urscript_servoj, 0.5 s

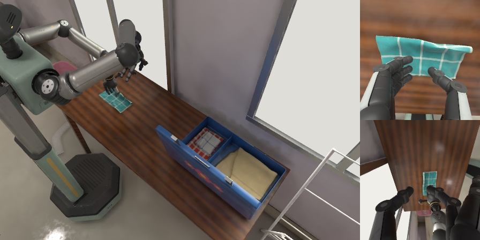R joints 119 37 -119 100 -73 23 -28, 546 -212 359, -1 7 -100, -100 2 1, 27, tips 0 -23 145, 23 102 129, 0 21 146, -23 101 131. L joints 79 6 -115 82 -63 -8 -106, 479 6 65, 0 1 -100, -4 -100 -1, 32, tips 0 26 144, 23 -24 146, 0 -24 146, -23 -24 146. Torso joints 853. Base. Camera -194 -1165 1452, 46 39 -80, 64 -76 0
servoj([2.0844, 0.6500, -2.0756, 1.7486, -1.2655, 0.4008, -0.4898]) # right
rq_move(201) # right
set_thumb([0.000, -0.023, 0.145]) # right
set_index([0.023, 0.102, 0.129]) # right
set_middle([0.000, 0.021, 0.146]) # right
set_ring([-0.023, 0.101, 0.131]) # right
servoj([1.3804, 0.1096, -2.0076, 1.4264, -1.0983, -0.1319, -1.8538]) # left
rq_move(190) # left
set_thumb([0.000, 0.026, 0.144]) # left
set_index([0.023, -0.024, 0.146]) # left
set_middle([0.000, -0.024, 0.146]) # left
set_ring([-0.023, -0.024, 0.146]) # left
set_torso([0.853])
set_base([0.000, 0.000, 0.0000])

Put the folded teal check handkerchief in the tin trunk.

set_thumb([0.000, -0.024, 0.145]) # right
set_index([0.023, 0.103, 0.129]) # right
set_middle([0.000, 0.022, 0.147]) # right
set_ring([-0.023, 0.103, 0.129]) # right
servoj([1.3499, 0.0720, -2.0240, 1.3546, -1.0824, -0.1326, -1.8662]) # left
rq_move(183) # left
set_thumb([0.000, 0.028, 0.145]) # left
set_index([0.023, -0.027, 0.146]) # left
set_middle([0.000, -0.026, 0.147]) # left
set_ring([-0.023, -0.026, 0.147]) # left
set_base([0.000, 0.000, -0.0001])
